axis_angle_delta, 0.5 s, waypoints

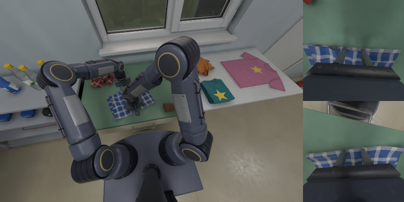R 353 44 781, 5 1 -100, -29 96 0, 44. L 548 107 781, -5 -1 -100, 29 -96 0, 44. Base. Head -10 60. Camera 39 -11 1432, 49 -9 -87, -18 -98 0

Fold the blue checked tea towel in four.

right position: 0.0 0.0 -0.9; rotation: 0.70 -0.58 0.42 0.1
left position: -0.1 -0.1 -0.9
base: 0.0 0.0 0.0
